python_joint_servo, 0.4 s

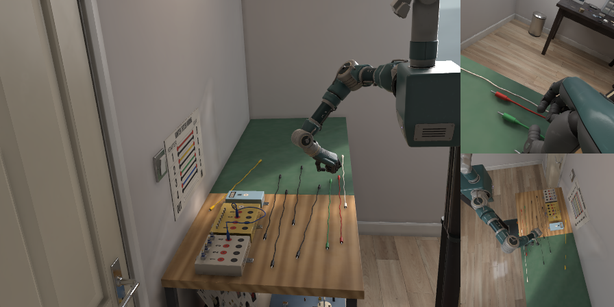R joints 81 63 -127 92 -92 86 35, 326 -435 68, 1 -32 -95, -100 -4 1, 10, tips 18 29 107, 17 65 108, 7 43 74, -10 40 66, -22 39 59. Torso joints 875. Base. Camera 318 1412 851, 21 -91 -34, -98 -20 -8
arm.servo_j([1.414, 1.094, -2.218, 1.601, -1.608, 1.502, 0.616])
arm.gripper.move(0.010)
arm.move_thumb(0.018, 0.029, 0.107)
arm.move_index(0.017, 0.065, 0.108)
arm.move_middle(0.007, 0.043, 0.074)
arm.move_ring(-0.010, 0.040, 0.066)
arm.move_little(-0.022, 0.039, 0.059)
torso.move(0.875)
base.move(0.000, 0.000, 0.000)

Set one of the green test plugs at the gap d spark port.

arm.servo_j([1.383, 1.108, -2.189, 1.599, -1.650, 1.513, 0.618])
arm.move_thumb(0.017, 0.028, 0.107)
arm.move_index(0.018, 0.065, 0.108)
